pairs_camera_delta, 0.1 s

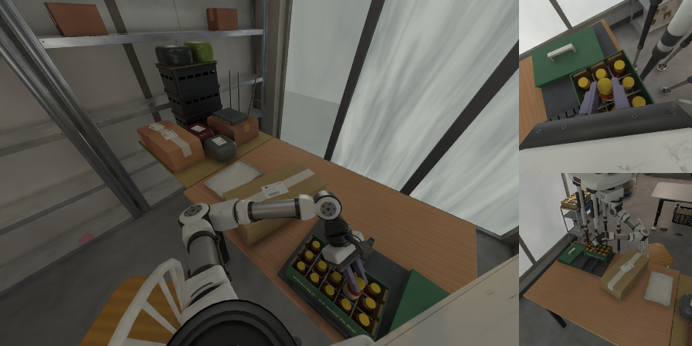R 262 289 458, 39 92 2, -84 36 -41, 24. Base. Head -21 41. Camera 668, 0 -75 -66

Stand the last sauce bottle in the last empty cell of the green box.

position x=+0 y=+23 z=+21 rotation rx=+0.1 ry=-0.1 rz=+0.0 grip=-4 | base forward=+0 left=+0 turn_left=+0.0 | head pan=+0.1 tilt=+0.0
